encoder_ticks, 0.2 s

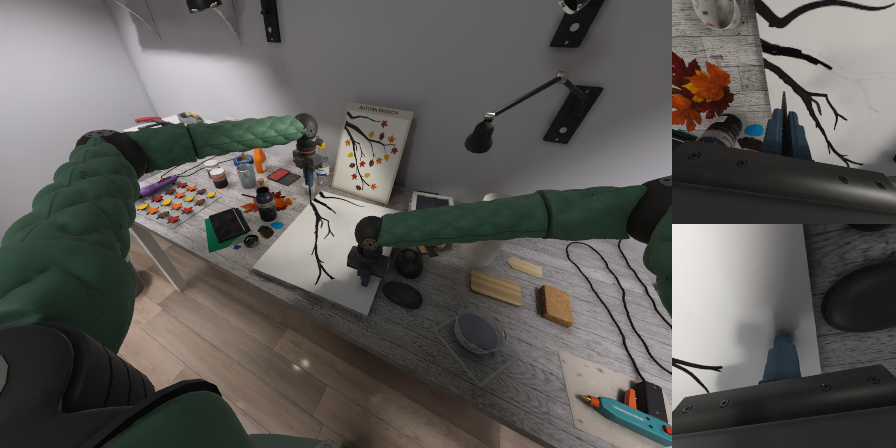R joints 90 17 -111 114 81 -70 102, 576 102 789, 0 0 -100, -6 -100 0, 0. L joints 89 55 -93 89 90 -86 13, 850 415 922, -2 0 -100, -37 -93 1, 7. Torso joints 638. Base. Head 21 41. Camera 143 34 1405, 70 27 -66, 35 -93 0
3075,2245,779,3345,2965,1250,3207,0,3059,2672,986,3064,3067,1068,2193,7,638,0,0,2048,2284,2511

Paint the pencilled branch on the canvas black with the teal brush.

3071,2242,775,3341,2959,1253,3207,0,3050,2612,996,2992,3062,1068,2181,0,641,0,0,2048,2284,2511
